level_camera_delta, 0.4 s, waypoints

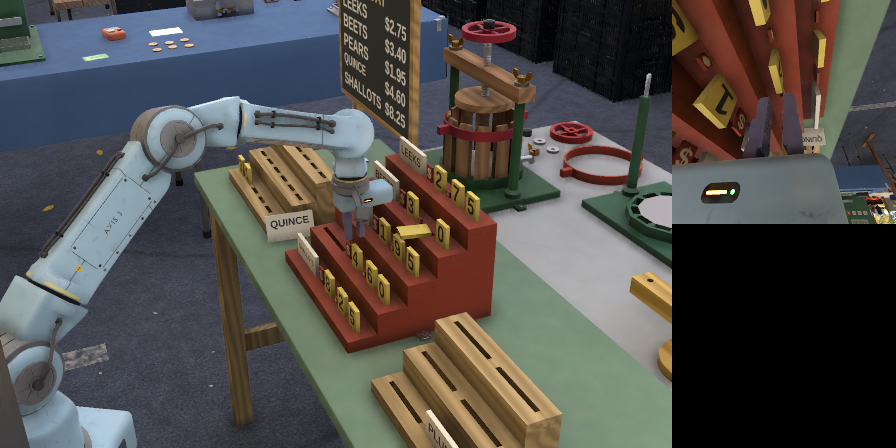R 7 755 1344, 0 100 0, -91 0 -41, 13. Base. Camera 893, -1 48 88, 100 3 0

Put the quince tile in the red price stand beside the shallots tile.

R450506570499444497523 B500500500
